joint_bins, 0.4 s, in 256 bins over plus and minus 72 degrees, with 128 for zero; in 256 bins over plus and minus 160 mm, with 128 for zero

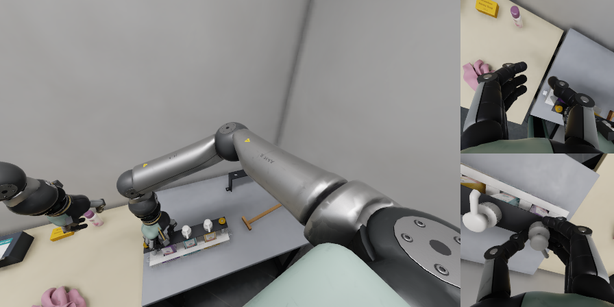R joints 84 4 -107 82 -72 -3 64, 494 26 992, -1 0 -100, -23 97 0, 29, tips 0 -21 145, 23 17 145, 0 26 147, -23 17 145. L joints 109 37 -123 101 -55 -8 -110, 628 208 1119, 37 -2 -93, 11 -99 7, 35, tips 0 28 144, 23 -25 147, 0 -25 146, -23 -25 146. Torso joints 925. Base. Camera 129 -42 1659, 64 -39 -66, -52 -86 0

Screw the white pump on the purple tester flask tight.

127 129 129 128 127 127 206 29 128 128 128 128 128 128 128 128 128 128 128 128 128 128 128 128 128 128 128 71 128 128 128 128 128 128 128 128 128 128 128 128 129 128 128 128
